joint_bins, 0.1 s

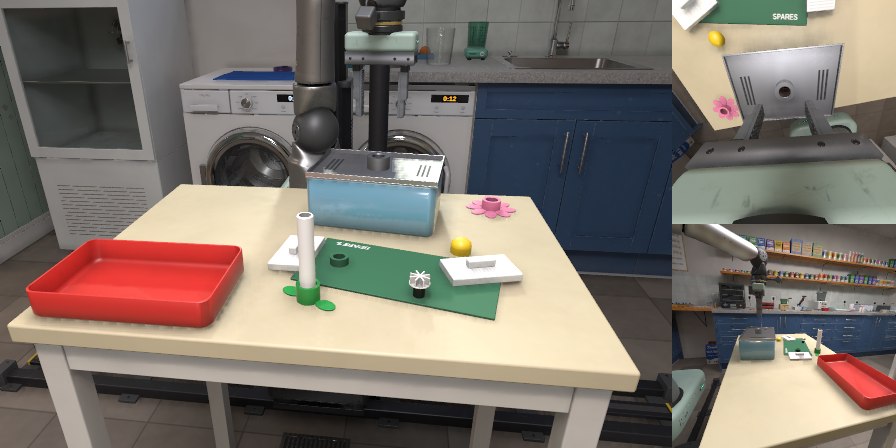R joints -34 1 -8 100 0 79 33, 402 179 196, 0 0 -100, -12 -99 0, 59. Torso joints 321. Camera 1230 224 360, -90 -13 -41, -14 99 -1

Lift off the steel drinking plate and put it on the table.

128 129 128 133 128 122 128 136 128
